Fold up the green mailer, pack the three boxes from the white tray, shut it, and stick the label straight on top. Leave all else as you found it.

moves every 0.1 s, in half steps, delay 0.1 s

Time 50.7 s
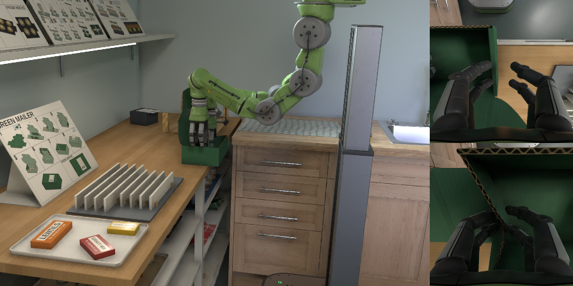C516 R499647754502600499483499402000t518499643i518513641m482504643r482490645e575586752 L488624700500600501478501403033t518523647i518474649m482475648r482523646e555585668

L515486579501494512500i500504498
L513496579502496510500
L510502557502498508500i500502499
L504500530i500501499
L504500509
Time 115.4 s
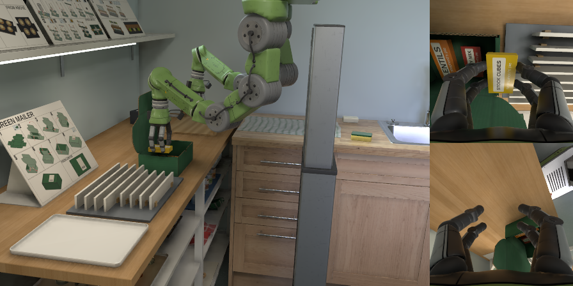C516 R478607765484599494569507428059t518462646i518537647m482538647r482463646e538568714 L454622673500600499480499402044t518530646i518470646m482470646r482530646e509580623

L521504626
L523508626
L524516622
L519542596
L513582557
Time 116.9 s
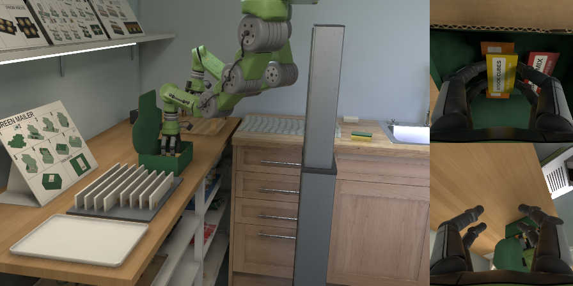C516 R478607765484599494569507428059t518462646i518537647m482538647r482463646e538568714 L460642707500600500480500402045t518530646i518470646m482469646r482530646e504576643

Lt500501500i500499500m500499500r500501500
Lt500501500i500498500m500498500r500502500
Lt500502500i500498500m500498500r500502500
Lt500506500i500494500m500494500r500506500
Lm500495500
Li500496500
hold
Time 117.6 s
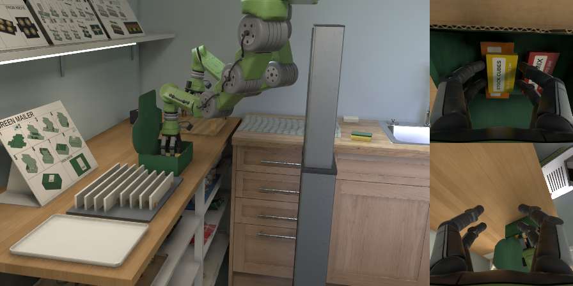C516 R478607765484599494569507428059t518462646i518537647m482538647r482463646e538568714 L460641707500600500480500402060t518538646i518462646m482462646r482538646e504576643

hold
hold
L501472496
L502426491500500502500
L505398475501504506500
L506400450502510510500
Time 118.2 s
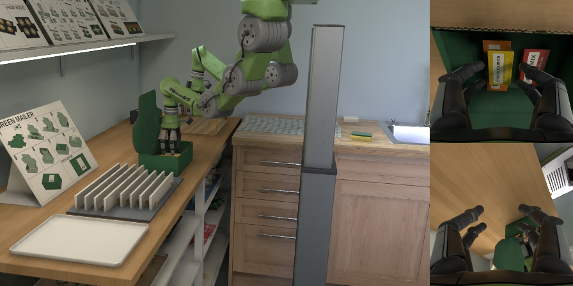C516 R478607765484599494569507428059t518462646i518537647m482538647r482463646e538568714 L460629705498600501479501402060t518538646i518462646m482462646r482538646e506576641

L503422422500524510500
L495446403500542508500
L489462390499554506500
L486470387497560507500
L486470387497560507500
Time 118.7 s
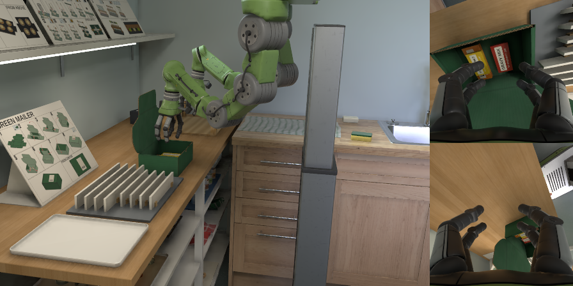C516 R478606765484599494569507428059t518462646i518537647m482538647r482463646e538568714 L458616684491599505450500414060t518538646i518462646m482462646r482538646e511580628

L486472387497560507500
L486470387497560507500
L486470387498560509500
L487476405499550506500
L492486438499532504500
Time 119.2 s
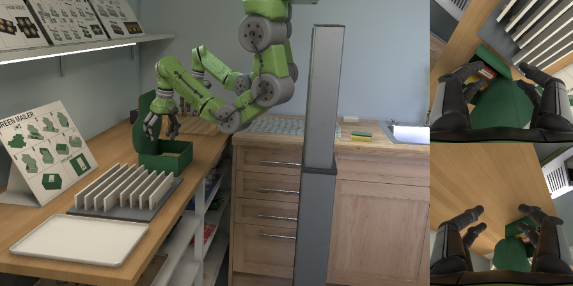C516 R478607765484599494569507428059t518462646i518537647m482538647r482463646e538568715 L454608656488599511413495451060t518538646i518462646m482462646r482538646e518580611

L496492470498516502500
hold
L502500498
hold
hold
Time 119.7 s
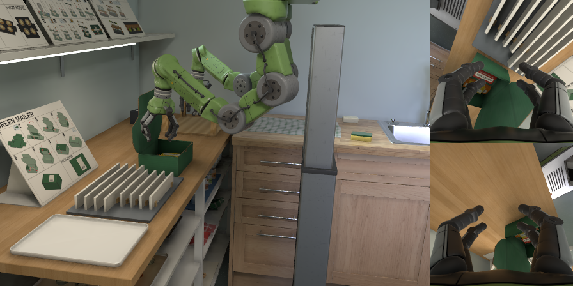C516 R478607765484599494569507428059t518462646i518537647m482538647r482463646e538568715 L453607650488599512408494461060t518538646i518462646m482462646r482538646e520579607

hold
hold
R504494497 L503498495
R502492498
R502494498
hold
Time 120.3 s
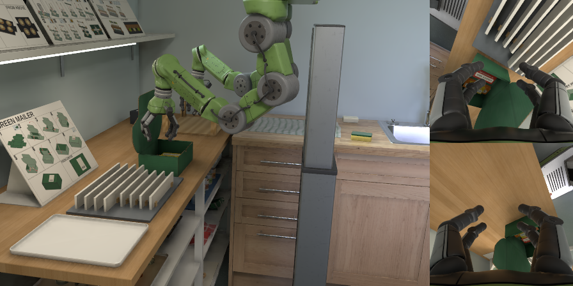C516 R478606765484599494569507428059t518462646i518537647m482538647r482463646e538568714 L453607650488599512408493460060t518538646i518462646m482462646r482538646e520579607

hold
B499499500
B495493500
B486483499
B476471499
B468462498
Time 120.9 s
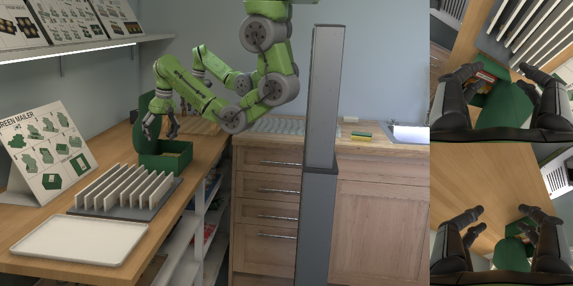C516 R480606766485599495569507428059t518462646i518537647m482538647r482463646e541568717 L455607651488599512408494460060t518538646i518462646m482462646r482538646e523579610

B463456498
L510496508498500500500 B462455498
B465458499
B471465499
B479475499
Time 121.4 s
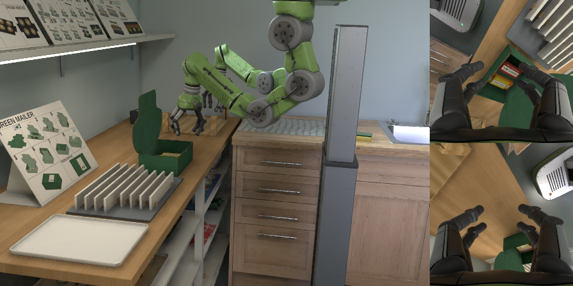C516 R506606786483598494568507427059t518462646i518537647m482538647r482463646e563568734 L479606672488599511408493461060t518538646i518462646m482462646r482538646e545579627

B490487499
hold
hold
hold
hold
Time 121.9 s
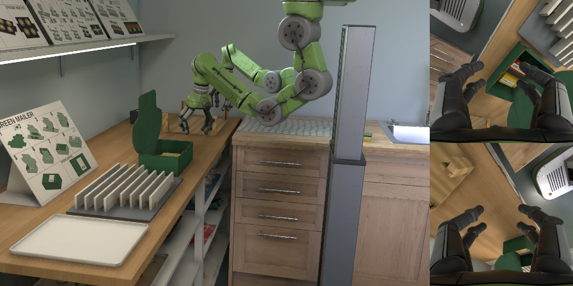C516 R511606791484599494568507427059t518462646i518537647m482538647r482463646e570568740 L485607676488599512408494461060t518538646i518462646m482462646r482538646e551579633

hold
hold
hold
hold
hold
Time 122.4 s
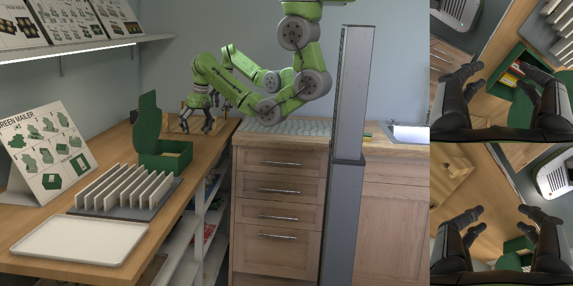C516 R512606792484599494568507427059t518462646i518537647m482538647r482463646e570568740 L485606677488599511408493461060t518538646i518462646m482462646r482538646e551579633

hold
hold
hold
hold
hold
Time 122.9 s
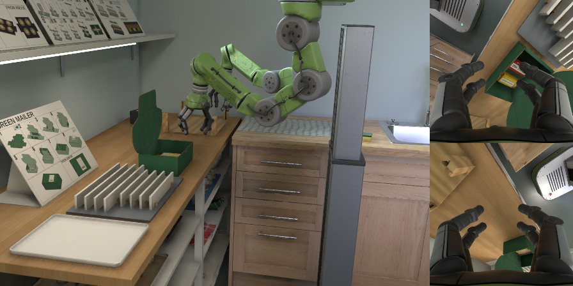C516 R511606791484599494568507427059t518462646i518537647m482538647r482463646e570568740 L484607676488599511408494461060t518538646i518462646m482462646r482538646e551579633

hold
R464480464500490500500t500503500i500496500m500497500r500503500 L462478475500512500500t500497500i500503500m500503500r500497500
R429466431500480498500t500509500i500491500m500491500r500509500 L423460453500524498500t500491500i500509500m500509500r500491500e446450505
R409460415502474498500t500503500i500495499m500495499r500504500 L404452440500528498500i500508500r500492500e429434504
R409464415502474498500t500514497i500480495m500480495r500520496 L404456438498528498500t500492499i500513498m500513498r500488498e429432500
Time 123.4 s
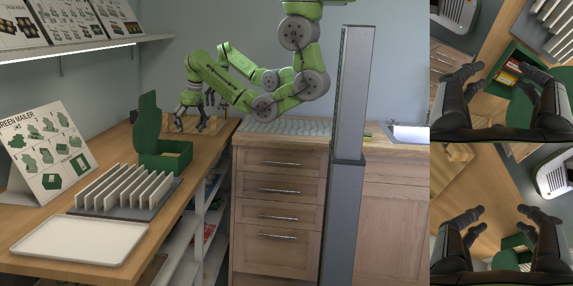C516 R504602785485599493573506432053t518465647i518534647m482535647r482465646e567566740 L477603672490599512405494469055t518535646i518464647m482464646r482535646e546574634

R411462416500474500500t500503500i500496500m500497500r500503500 L406454440498530500500t500499500i500501500m500501500r500499500e424434497
R414462418500474500500t500504501i500498501m500497501r500503501 L406452442498530500500t500497501i500503501m500503501r500497501
R414462418500474500500t500506499i500492499m500492499r500508499 L409452443500530500500t500488497i500516496m500515496r500484496
R413462416500474498500t500518494i500474490m500474491r500526491 L406454452498530500500t500499500i500502500m500501500r500499500
R413462416500474498500t500499500i500502500m500501500r500499500 L406464489498530500500t500493499i500510498m500509498r500491498
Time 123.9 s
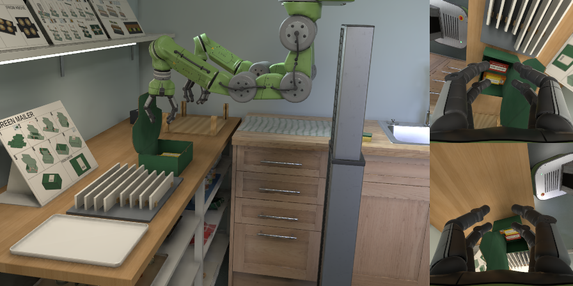C516 R480593763489599491587505451033t518474646i518524646m482525646r482475646e552558737 L452591658496599513400496495034t518525646i518475646m482475646r482525646e525557633

R410466418500476500500t500493502m500510503 L410478529498532500500t500505502i500493502m500493502r500507502
R405474424498476500500r500484505 L430510559498526502500
R409482433498476500500 L457536568500518502500t500504501
R443488459500484502500 L483534546501510504500
L498512519501504504500
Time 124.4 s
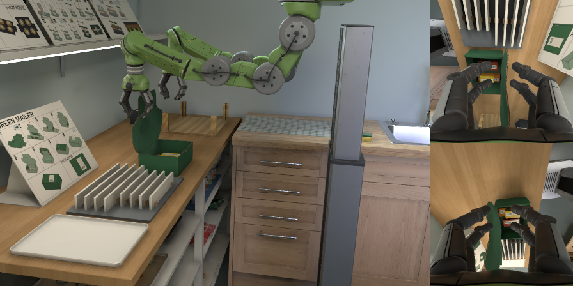C516 R453586742495599489596502473035t518474646i518525646m482526646r482475647e529546732 L431592666501599512402499520035t518526647i518475646m482475646r482525646e505546639

hold
R510496500498500502500
L506498501
R495504497t500502500i500498500m500497500r500503500 Lt500497500i500502500m500502500r500498500
R469524480500494500500t500504500i500496500m500495500r500505500 Lt500495500i500504500m500504500r500496500
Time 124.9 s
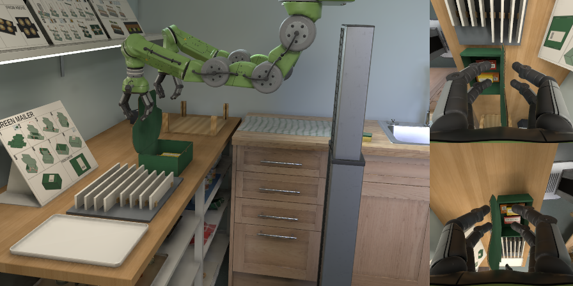C516 R454585741494599489597503474036t518474646i518526646m482526647r482474647e530547732 L432592667499599513402497521035t518526647i518475646m482474646r482526646e505547640

R451546461500490500500 L500502500t500495500i500505500
R463554467500492500500t500504500i500496500m500495500r500505500 L500518498t500495500i500504500m500504500r500496500
R487550484t500504500i500496500m500495500r500505500 L502538498t500495500i500504500m500504500r500496500
R502548498t500504500m500495500r500505500 L506548499t500495500i500504500r500496500
R506546499t500504500i500496500m500495500r500505500 L506544501t500495500i500504500m500504500r500496500
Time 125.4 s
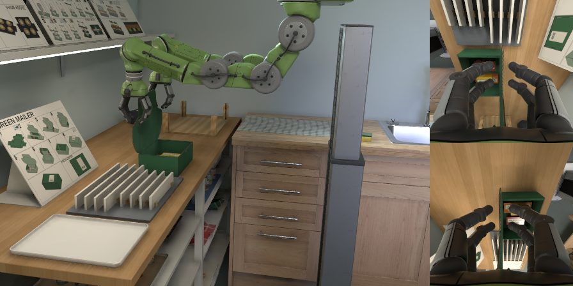C516 R445596735495599488598502479025t518479646i518521646m482520647r482481647e524549730 L430596667500599513402497521023t518519647i518480646m482479646r482521646e505549640

R506528501t500504500i500496500m500495500r500505500 L504526501t500495500i500504500m500504500r500496500
Rt500504500m500495500r500505500 L502510500t500495500i500504500r500496500
Rt500504500i500496500m500495500r500505500 Lt500495500i500504500m500504500r500496500
Rt500504500i500496500m500495500r500505500 Lt500495500i500505500m500504500r500496500
R502498498t500504501m500495500r500505500 Lt500495500i500505500r500496500
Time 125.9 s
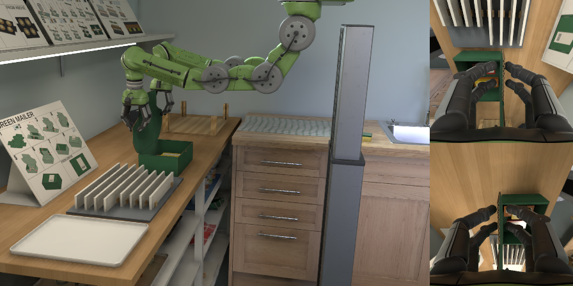C516 R446603736495599488598503479014t518485646i518516646m482513647r482488647e525553730 L431603667500599513402497521010t518511647i518485646m482484646r482515646e505552640

Rt500504501i500496501m500495500r500505500 Lt500495500i500505500m500504500r500496500
Rt500505500i500496501m500495500r500506500 Li500505500m500504500r500496500
Rt500506500i500496501m500499500r500501500 Lt500500499i500505500r500496500
Rt500506499i500494499 Lt500500499i500500499m500504500r500496500
Rt500501500i500494499m500500499 Li500499499m500504500r500496500
